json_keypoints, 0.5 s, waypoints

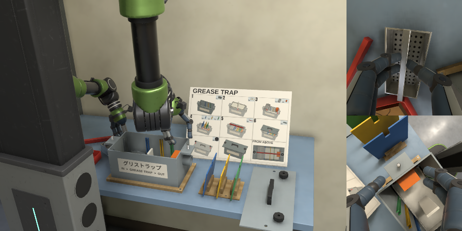R 406 -150 174, -27 -34 -90, -89 45 9, 68, tips 0 -43 145, 12 42 146, -12 42 147. L 525 200 57, 13 7 -99, -41 -91 -11, 5, tips 0 11 144, 12 -12 146, -12 -12 146. Base. Camera -701 -666 831, 82 40 -42, 41 -91 -6
{"right": {"points": [437.5, -109.0, 282.3, 444.4, -169.5, 170.1, 366.7, -130.0, 178.2], "thumb": [0.0, -43.1, 145.3], "index": [11.5, 41.5, 146.3], "middle": [-11.5, 41.6, 146.6]}, "left": {"points": [508.7, 192.0, 175.9, 519.4, 188.5, 55.8, 529.6, 211.5, 58.7], "thumb": [0.0, 10.6, 144.1], "index": [11.5, -11.9, 146.0], "middle": [-11.5, -11.8, 146.1]}, "base": [0.0, 0.0, 0.000]}

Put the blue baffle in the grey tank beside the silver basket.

{"right": {"points": [462.1, -226.9, 269.7, 421.9, -240.3, 149.1, 428.3, -154.9, 169.6], "thumb": [0.0, -42.8, 145.9], "index": [11.5, 42.4, 146.3], "middle": [-11.5, 42.5, 146.7]}, "left": {"points": [508.8, 190.2, 236.8, 520.3, 188.7, 116.9, 528.4, 206.8, 119.1], "thumb": [0.0, -21.3, 123.1], "index": [11.5, 13.2, 133.1], "middle": [-11.5, 13.2, 133.1]}, "base": [0.3, 0.1, 0.000]}
